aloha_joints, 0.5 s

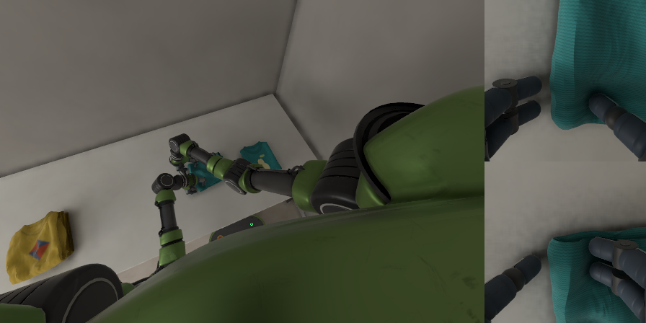R joints -33 31 51 27 -70 111, 552 109 22, 1 -19 -98, 9 -98 20, 40, tips 0 -29 145, 12 28 147, -12 28 147. L joints -4 -9 101 47 -83 99, 415 99 22, 2 -14 -99, 12 -98 14, 40, tips 0 29 146, 12 -28 146, -12 -28 147. Torso joints 677. Base. Camera 90 -23 881, 39 -17 -90, -39 -92 0
[-0.071, -0.158, 1.758, 0.824, -1.445, 1.724, 0.32, 0.000, 0.029, 0.146, 0.012, -0.028, 0.146, -0.012, -0.028, 0.147, -0.571, 0.548, 0.892, 0.470, -1.229, 1.942, 0.32, 0.000, -0.029, 0.145, 0.012, 0.028, 0.147, -0.012, 0.028, 0.147, 0.677, 0.000, 0.000, 0.000]

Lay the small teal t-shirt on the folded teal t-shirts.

[-0.083, -0.154, 1.753, 0.822, -1.435, 1.733, 0.24, 0.000, 0.025, 0.145, 0.012, -0.023, 0.146, -0.012, -0.023, 0.147, -0.563, 0.538, 0.909, 0.471, -1.237, 1.938, 0.24, 0.000, -0.024, 0.145, 0.012, 0.023, 0.147, -0.012, 0.023, 0.147, 0.677, 0.000, 0.000, 0.000]
